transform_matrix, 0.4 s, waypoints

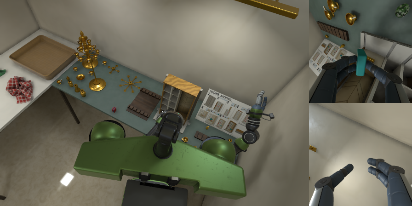R 499 -526 1446, 91 -38 16, -5 -51 -86, 33, tips 0 -25 145, 12 24 147, -12 24 147. L 543 -116 946, 28 -62 -73, 36 78 -51, 16, tips 0 18 145, 12 -15 146, -12 -15 146. Base. Camera -217 35 2276, 56 2 -83, 14 -99 6
right matrix: -0.407 -0.053 0.912 0.499 -0.777 -0.506 -0.376 -0.526 0.481 -0.861 0.165 1.446; gripper: 0.033; thumb: 0.000 -0.025 0.145; index: 0.012 0.024 0.147; middle: -0.012 0.024 0.147
left matrix: -0.887 0.365 0.284 0.543 0.121 0.776 -0.619 -0.116 -0.446 -0.515 -0.732 0.946; gripper: 0.016; thumb: 0.000 0.018 0.145; index: 0.012 -0.015 0.146; middle: -0.012 -0.015 0.146
base: 0.000 0.000 0.000

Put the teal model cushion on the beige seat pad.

right matrix: -0.404 -0.055 0.913 0.499 -0.779 -0.502 -0.375 -0.526 0.479 -0.863 0.160 1.446; thumb: 0.000 -0.025 0.146; middle: -0.012 0.026 0.147
left matrix: -0.619 0.768 0.162 0.542 0.611 0.601 -0.514 -0.131 -0.493 -0.219 -0.842 0.948; gripper: 0.001; thumb: 0.000 0.010 0.143; index: 0.012 -0.009 0.144; middle: -0.012 -0.009 0.143
base: 0.000 0.001 0.000
